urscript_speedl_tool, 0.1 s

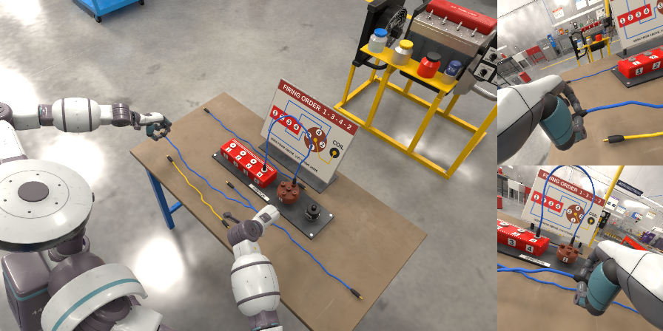R 72 1258 701, 8 95 30, 77 -25 59, 1, tips 23 43 132, 27 72 134, 9 56 79. L -416 1265 1173, 23 97 -7, -62 10 -78, 0, tips 23 -43 132, 28 -72 135, 9 -56 79. Base. Camera 1369, 0 79 62, 100 0 0

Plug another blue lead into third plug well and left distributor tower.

speedl(in_tool([0.005, 0.058, -0.073, -0.29, 0.37, 0.54]), a=5) # right
rq_move(255) # right
set_thumb([0.000, 0.000, 0.000]) # right
set_index([0.000, 0.000, 0.000]) # right
set_middle([0.000, 0.000, 0.000]) # right
speedl(in_tool([0.109, -0.031, -0.049, 0.05, 0.51, -0.12]), a=5) # left
rq_move(255) # left
set_thumb([0.000, 0.000, 0.000]) # left
set_index([0.000, 0.000, 0.000]) # left
set_middle([0.000, 0.000, 0.000]) # left
set_base([0.000, 0.000, 0.00])
